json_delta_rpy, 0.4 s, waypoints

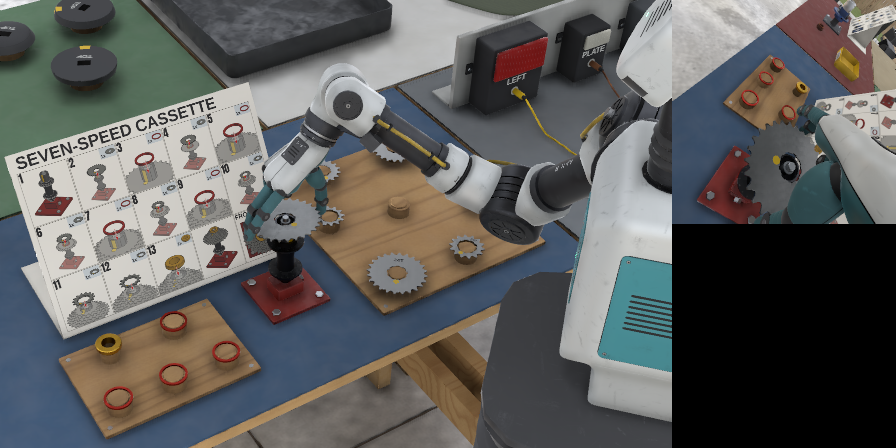R 498 -294 153, -4 -2 -100, 65 76 -4, 96, tips 16 -1 124, 26 138 103, 4 126 121, -10 41 66, -21 39 60. Base. Camera 120 1005 1296, 18 -74 -65, -97 -26 3

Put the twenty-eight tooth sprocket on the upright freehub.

{"arm": {"position": {"x": -1.6, "y": 0.5, "z": -0.6}, "rotation": {"roll": 0.0, "pitch": -0.1, "yaw": 0.0}, "thumb": {"thumb_x": -0.9, "thumb_y": 2.9, "thumb_z": 0.7}, "index": {"index_x": 0.1, "index_y": 0.1, "index_z": -0.1}, "middle": {"middle_x": 0.4, "middle_y": -6.9, "middle_z": 3.0}, "ring": {"ring_x": 0.0, "ring_y": 0.0, "ring_z": 0.2}, "little": {"little_x": 0.2, "little_y": 0.0, "little_z": 0.1}}, "base": {"forward": 0.1, "left": -0.1, "turn_left": 0.0}}
